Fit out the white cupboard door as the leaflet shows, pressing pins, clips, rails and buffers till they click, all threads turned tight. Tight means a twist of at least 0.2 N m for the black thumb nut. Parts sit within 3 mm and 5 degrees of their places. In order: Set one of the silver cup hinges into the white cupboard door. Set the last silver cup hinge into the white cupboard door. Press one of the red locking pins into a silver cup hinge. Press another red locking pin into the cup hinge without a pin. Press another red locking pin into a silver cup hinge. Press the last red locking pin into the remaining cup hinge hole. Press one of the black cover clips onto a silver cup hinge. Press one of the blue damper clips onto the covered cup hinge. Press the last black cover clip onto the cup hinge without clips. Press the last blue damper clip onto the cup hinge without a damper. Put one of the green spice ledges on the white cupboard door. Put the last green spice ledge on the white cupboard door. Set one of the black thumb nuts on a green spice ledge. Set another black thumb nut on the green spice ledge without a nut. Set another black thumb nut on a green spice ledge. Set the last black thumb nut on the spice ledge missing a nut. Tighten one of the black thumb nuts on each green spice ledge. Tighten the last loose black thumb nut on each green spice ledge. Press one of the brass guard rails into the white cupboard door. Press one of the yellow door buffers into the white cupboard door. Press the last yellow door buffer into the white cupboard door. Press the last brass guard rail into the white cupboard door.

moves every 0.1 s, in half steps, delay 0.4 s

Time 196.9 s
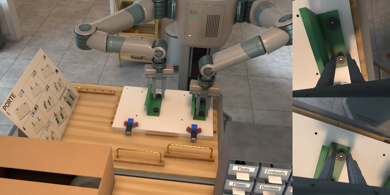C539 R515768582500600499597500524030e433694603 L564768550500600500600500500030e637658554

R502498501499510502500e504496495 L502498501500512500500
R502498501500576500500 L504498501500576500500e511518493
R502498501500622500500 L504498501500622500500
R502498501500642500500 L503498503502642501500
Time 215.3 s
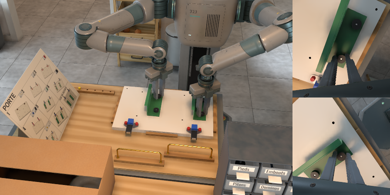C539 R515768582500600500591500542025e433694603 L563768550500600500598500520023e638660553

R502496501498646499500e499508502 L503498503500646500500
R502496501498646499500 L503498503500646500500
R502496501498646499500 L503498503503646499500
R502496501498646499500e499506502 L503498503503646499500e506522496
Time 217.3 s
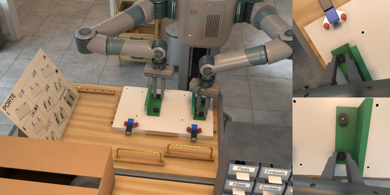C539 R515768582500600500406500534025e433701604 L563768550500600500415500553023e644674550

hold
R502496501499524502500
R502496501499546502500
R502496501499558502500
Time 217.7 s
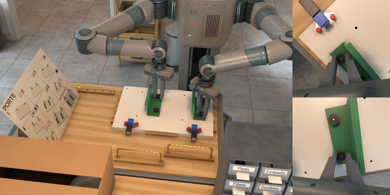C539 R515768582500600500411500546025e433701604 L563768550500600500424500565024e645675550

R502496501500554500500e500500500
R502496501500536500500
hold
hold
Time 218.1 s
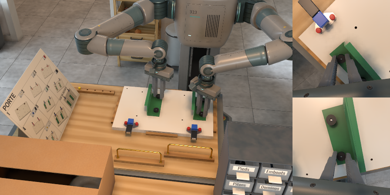C539 R515768582500600500419500558025e433702603 L563768550500600500424500565024e645675550

hold
hold
hold
hold
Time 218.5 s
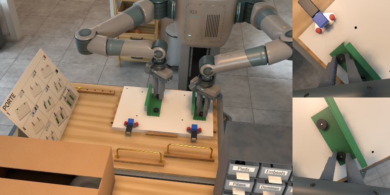C539 R515768582500600500431500572025e433701604 L563768550500600500424500565024e645675550

hold
R501494503
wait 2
R501494503499502502510 L504498501500502500510
R502494501499502502505 L504498501500502500507
hold
R504498501500502500500 L501498503
R501490503 L501486503500498500500
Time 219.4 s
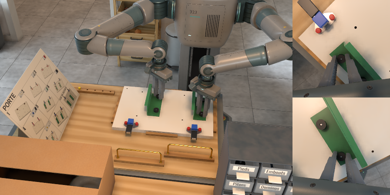C539 R515768582500600500431500573030e433701604 L563768550500600500425500566032e645675550

R502474501500502500500 L502464501
R502458488500508500500 L515440493498488499500
R507450464500516500500 L535424481500478500500
R506450430500526500500 L562420463500464500500e561452520
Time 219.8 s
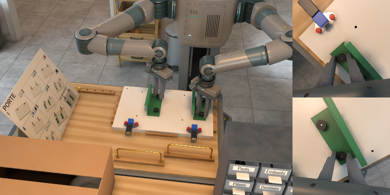C539 R515767582500600500432500573030e433701603 L564767550500600500425500566031e645675550

R509452395500532500500 L589424447500452500500e584456526
R504454367500536500497 L595438443500448500500e586464527
R499458351500536500500 L583456454500452500500
R492462342497536501500 L556474469500466500500
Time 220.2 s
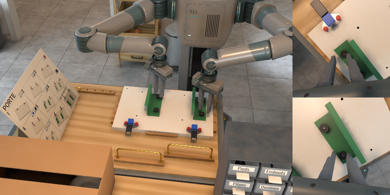C539 R515760577500600500438500578030e435697601 L568757547500600500419500558031e650668552

R483466336497536501500e552478451 L529486485500480500500
R474470337497536501500e556480452
R468474337497536501500e560478452
R461478339496536501497
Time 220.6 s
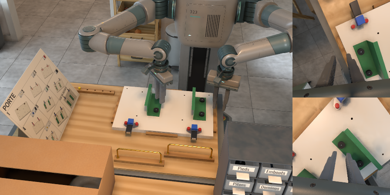C539 R515753554500600501455499589027e441693594 L582749539500600500406500534031e663663556

R452480340496538501500
R446484344496538501500
R440490355497536501500
R441496365497534503500
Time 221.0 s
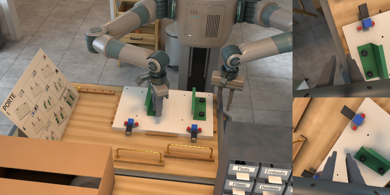C539 R511749527500600502474499597024e451690586 L583748538500600500405500531031e664664557

R441504383497532503500
R445510399497532503500
R458518427497526503500
R472526454497522503500
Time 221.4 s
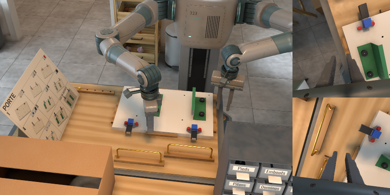C539 R501747502501600502495498600024e464688578 L583748538500600500405500531031e664664557

R484522479
hold
hold
hold
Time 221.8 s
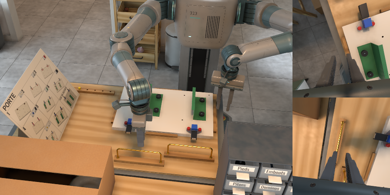C539 R494750488501600501511499599024e478688571 L583748538500600500405500531031e664664557

hold
hold
hold
R501500504
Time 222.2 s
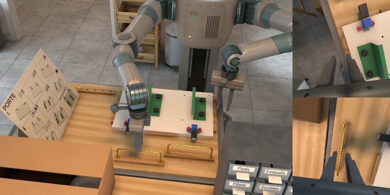C539 R493752487500600500514500599024e479689571 L583748538500600500405500531031e664664557

hold
R500500506
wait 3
R499512502
R497526501
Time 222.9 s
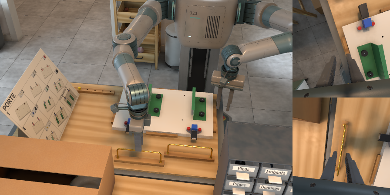C539 R493752487500600500514500599024e478689571 L583748538500600500405500531031e664664557

R497538501
R497538503498502499500
R499524504
R501512504
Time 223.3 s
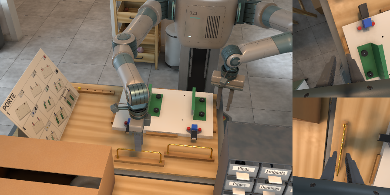C539 R493753487500600500514500599024e479690571 L583748538500600500405500531031e664664557

hold
hold
hold
R501498503500500500476
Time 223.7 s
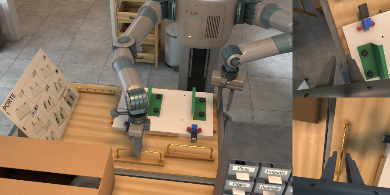C539 R492759487500600500514500599024e477693571 L583748538500600500405500531031e664664557

hold
hold
hold
R499494504
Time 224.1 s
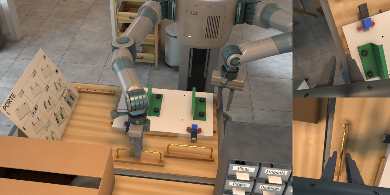C539 R493759487500600500514500599012e477693571 L583748538500600500405500531031e664664557

R499476504
R499456508500496500500
R501436522500482500500
R501428543500462500500 L501498503
R500426570500434500500
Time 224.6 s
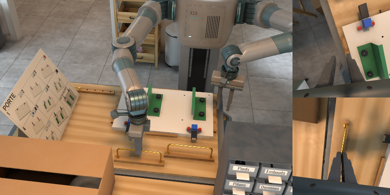C539 R492759487500600500514500599005e478693571 L583748538500600500405500531031e664664557

R499432596501412498500
R499438619503394499500
R499444638503382499500
R500454651503378499500
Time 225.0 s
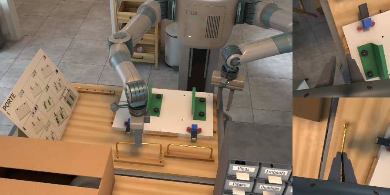C539 R493748492500600499497501600005e470687575 L583748538500600500405500531031e664664557

R499460659503378499500
R500470664504386499500
R499478666504398499500
R498490668504418499500
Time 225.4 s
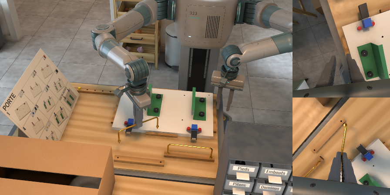C539 R492739512500600499438501579005e451684586 L583748538500600500405500531031e664664557

R499500666503438499500
R500516664503460499500e434510582
R500530658
R501548637
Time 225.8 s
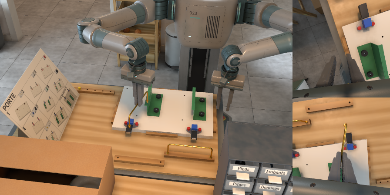C539 R492735538500600499405500531005e436684600 L583748538500600500405500531031e664664557

R501562609
R502570571
R502570541
R503550520
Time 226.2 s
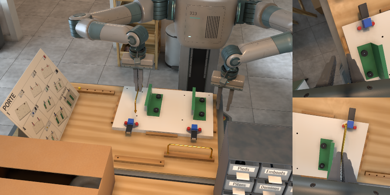C539 R492739563500600499401500514005e425686614 L583748538500600500405500531031e664664557

hold
hold
hold
hold
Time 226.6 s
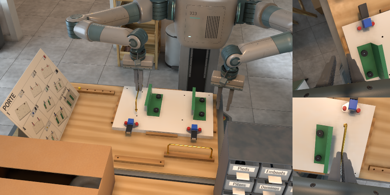C539 R492751572500600501401500514005e422692619 L583748538500600500405500531031e664664557

R502498501
hold
hold
R503498499
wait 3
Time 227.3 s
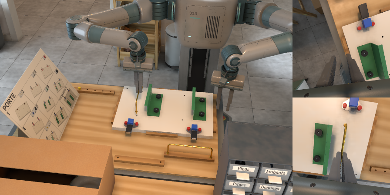C539 R492752573500600501401500514005e422693620 L583748538500600500405500531031e664664557

hold
R504508501
R504520501e500506500
R503526503
R501524503
R501518503
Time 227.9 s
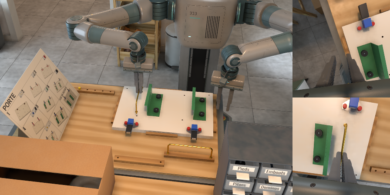C539 R492752572500600501401500514005e422693619 L583748538500600500405500531031e664664557

hold
hold
hold
hold
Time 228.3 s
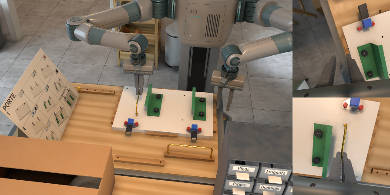C539 R492756572500600501401500514005e422694620 L583748538500600500405500531031e664663556

hold
R501496503
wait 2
R501500503
R501504503
hold
R501504503500500500510
hold
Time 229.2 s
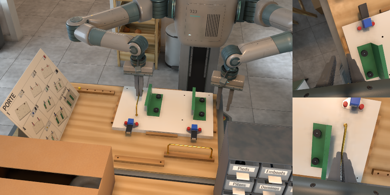C539 R492757572500600501401500514005e422695620 L583748538500600500405500531031e664663556

hold
R502498501
R502496501
R502486501
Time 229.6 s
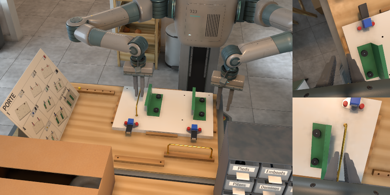C539 R492758573500600501401500514015e422695620 L583748538500600500405500531031e664663556

R501474503
R501466503
R503466503499500502500
R503476503
R503486503499500502500
